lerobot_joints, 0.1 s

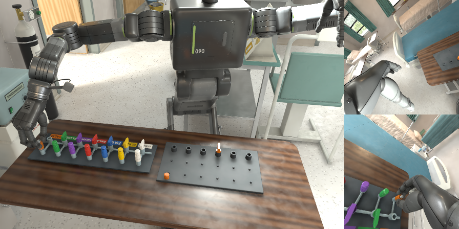R joints 126 104 -124 104 -119 59 -144, 381 -587 926, 1 0 -100, 89 -46 1, 7, tips 15 35 124, 24 56 125, 6 57 125, -10 42 56, -22 41 51. L joints 120 65 -65 121 95 -106 56, 352 267 1227, 0 0 -100, -100 0 0, 96, tips 15 12 123, 21 -106 124, 4 -106 125, -13 -107 122, -28 -104 102. Torso joints 286. Base. Camera 1052 -239 1476, -82 8 -57, 9 100 0
{"right_j1.pos": 126.2, "right_j2.pos": 103.6, "right_j3.pos": -124.3, "right_j4.pos": 104.1, "right_j5.pos": -118.6, "right_j6.pos": 58.9, "right_j7.pos": -143.7, "right_grip.pos": 7, "right_thumb_x.pos": 14.8, "right_thumb_y.pos": 34.6, "right_thumb_z.pos": 124.1, "right_index_x.pos": 23.5, "right_index_y.pos": 56.4, "right_index_z.pos": 125.2, "right_middle_x.pos": 5.7, "right_middle_y.pos": 56.8, "right_middle_z.pos": 125.0, "right_ring_x.pos": -9.9, "right_ring_y.pos": 42.1, "right_ring_z.pos": 56.0, "right_little_x.pos": -22.1, "right_little_y.pos": 41.4, "right_little_z.pos": 50.8, "left_j1.pos": 120.0, "left_j2.pos": 64.8, "left_j3.pos": -64.6, "left_j4.pos": 120.8, "left_j5.pos": 95.1, "left_j6.pos": -106.5, "left_j7.pos": 55.9, "left_grip.pos": 100, "left_thumb_x.pos": 15.1, "left_thumb_y.pos": 12.0, "left_thumb_z.pos": 123.1, "left_index_x.pos": 21.1, "left_index_y.pos": -105.7, "left_index_z.pos": 124.2, "left_middle_x.pos": 4.0, "left_middle_y.pos": -106.2, "left_middle_z.pos": 125.3, "left_ring_x.pos": -12.5, "left_ring_y.pos": -106.9, "left_ring_z.pos": 121.6, "left_little_x.pos": -28.1, "left_little_y.pos": -104.4, "left_little_z.pos": 102.2, "t1.pos": 285.7, "forward.pos": 0.0, "left.pos": 0.0, "turn_left.pos": 0.0}

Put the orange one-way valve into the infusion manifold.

{"right_j1.pos": 123.8, "right_j2.pos": 97.9, "right_j3.pos": -125.8, "right_j4.pos": 106.9, "right_j5.pos": -129.4, "right_j6.pos": 70.2, "right_j7.pos": -111.9, "right_grip.pos": 0, "right_thumb_x.pos": 16.3, "right_thumb_y.pos": 50.4, "right_thumb_z.pos": 118.8, "right_index_x.pos": 21.8, "right_index_y.pos": 48.4, "right_index_z.pos": 122.3, "right_middle_x.pos": 5.4, "right_middle_y.pos": 49.8, "right_middle_z.pos": 121.1, "right_ring_x.pos": -10.0, "right_ring_y.pos": 41.9, "right_ring_z.pos": 56.2, "right_little_x.pos": -21.8, "right_little_y.pos": 41.4, "right_little_z.pos": 50.7, "left_j1.pos": 120.0, "left_j2.pos": 64.7, "left_j3.pos": -64.7, "left_j4.pos": 120.8, "left_j5.pos": 95.1, "left_j6.pos": -106.4, "left_j7.pos": 55.9, "left_grip.pos": 100, "left_thumb_x.pos": 15.1, "left_thumb_y.pos": 12.0, "left_thumb_z.pos": 123.1, "left_index_x.pos": 21.1, "left_index_y.pos": -105.7, "left_index_z.pos": 124.2, "left_middle_x.pos": 4.0, "left_middle_y.pos": -106.2, "left_middle_z.pos": 125.3, "left_ring_x.pos": -12.5, "left_ring_y.pos": -106.9, "left_ring_z.pos": 121.6, "left_little_x.pos": -28.1, "left_little_y.pos": -104.4, "left_little_z.pos": 102.2, "t1.pos": 285.7, "forward.pos": 0.1, "left.pos": 0.0, "turn_left.pos": 0.0}
